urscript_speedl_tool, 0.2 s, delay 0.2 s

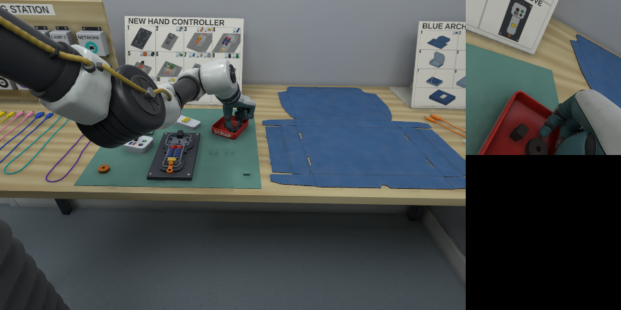R 13 438 732, 1 100 0, 52 -1 86, 18, tips 15 23 124, 15 70 125, 7 43 69, -10 41 60, -22 40 54. Base. Camera 458, 1 60 80, 100 -1 0

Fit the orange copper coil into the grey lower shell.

speedl(in_tool([0.018, -0.031, -0.114, 0.01, 0.04, -0.08]), a=5)
rq_move(205)
set_thumb([0.000, 0.000, 0.000])
set_index([0.000, 0.000, 0.000])
set_middle([-0.003, 0.001, 0.010])
set_ring([0.000, -0.009, 0.006])
set_little([0.002, 0.002, 0.009])
set_base([0.000, 0.000, 0.00])
